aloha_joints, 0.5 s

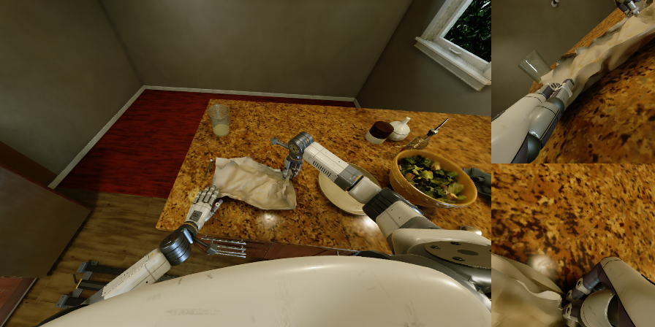R joints 31 38 -41 88 40 -86 64, 519 -267 935, -38 27 -88, 73 -49 -47, 0, tips 14 41 126, 20 50 125, 4 48 126, -12 47 122, -28 49 109. L joints -5 39 -49 116 -26 -36 57, 393 96 916, 34 -15 -93, -85 38 -37, 29, tips 56 -104 74, 27 -143 96, 4 -153 102, -18 -145 97, -40 -123 85. Torso joints 894. Base. Head -9 53. Camera 121 -11 1598, 59 -10 -80, -16 -99 0
[-0.093, 0.689, -0.856, 2.029, -0.451, -0.636, 0.992, 0.31, 0.056, -0.104, 0.074, 0.027, -0.143, 0.096, 0.004, -0.153, 0.102, -0.018, -0.145, 0.097, -0.040, -0.123, 0.085, 0.539, 0.667, -0.719, 1.531, 0.691, -1.503, 1.117, 0.00, 0.014, 0.041, 0.126, 0.020, 0.050, 0.125, 0.004, 0.048, 0.126, -0.012, 0.047, 0.122, -0.028, 0.049, 0.109, 0.894, 0.000, 0.000, 0.000, -0.159, 0.926]

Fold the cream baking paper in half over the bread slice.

[-0.157, 0.645, -0.804, 1.905, -0.569, -0.498, 1.065, 0.30, 0.055, -0.104, 0.074, 0.027, -0.144, 0.096, 0.004, -0.153, 0.102, -0.018, -0.144, 0.098, -0.040, -0.122, 0.086, 0.536, 0.664, -0.723, 1.518, 0.689, -1.498, 1.114, 0.00, 0.016, 0.064, 0.117, 0.020, 0.038, 0.121, 0.005, 0.042, 0.122, -0.012, 0.048, 0.122, -0.028, 0.049, 0.109, 0.894, 0.000, 0.000, 0.000, -0.161, 0.926]
